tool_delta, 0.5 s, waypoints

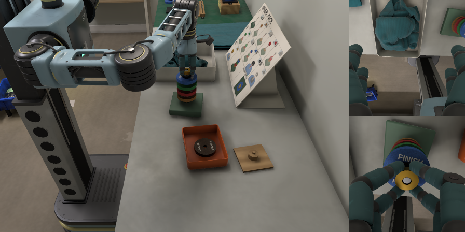R 28 544 861, 0 100 0, 7 0 -100, 5, tips 19 -11 130, 19 11 130, -19 10 130, -19 -10 130. L 37 319 1109, 0 100 0, -1 0 -100, 112, tips 19 66 131, 19 -66 131, -19 -66 131, -19 66 131. Base. Camera 716, -2 66 75, 100 3 0

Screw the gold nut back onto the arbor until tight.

R501500498500500614495t500506498i500491496m500492496r500509496 L500500500500500500500 B500500500
